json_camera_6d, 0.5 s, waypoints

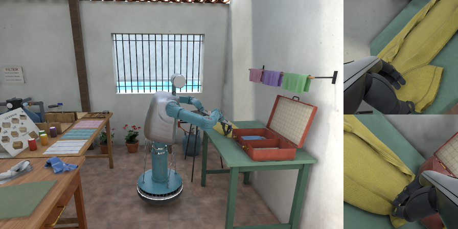R 487 163 1805, 3 96 27, 100 -5 8, 0, tips 13 38 125, 21 51 126, 4 51 125. L 363 82 2079, 0 96 27, -100 2 -8, 38, tips 15 -21 125, 21 -73 126, 4 -73 126. Base. Camera 682, 0 -96 -27
{"right": {"position": [0.487, 0.163, 1.805], "rotation": [-0.086, -0.271, 0.959, 0.996, -0.048, 0.075], "gripper": 0.000, "thumb": [0.013, 0.038, 0.125], "index": [0.021, 0.051, 0.126], "middle": [0.004, 0.051, 0.125]}, "left": {"position": [0.363, 0.082, 2.079], "rotation": [0.081, 0.272, -0.959, -0.997, 0.021, -0.079], "gripper": 0.038, "thumb": [0.015, -0.021, 0.125], "index": [0.021, -0.073, 0.126], "middle": [0.004, -0.073, 0.126]}, "base": [0.000, 0.000, 0.000]}

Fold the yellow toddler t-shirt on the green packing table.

{"right": {"position": [0.488, 0.163, 1.805], "rotation": [-0.086, -0.271, 0.959, 0.996, -0.048, 0.075], "gripper": 0.000, "thumb": [0.018, 0.069, 0.111], "index": [0.019, 0.033, 0.117], "middle": [0.005, 0.043, 0.120]}, "left": {"position": [0.365, 0.099, 2.080], "rotation": [0.082, 0.268, -0.960, -0.996, 0.040, -0.074], "gripper": 0.038, "thumb": [0.014, -0.020, 0.124], "index": [0.021, -0.073, 0.126], "middle": [0.004, -0.073, 0.126]}, "base": [0.000, 0.000, 0.000]}
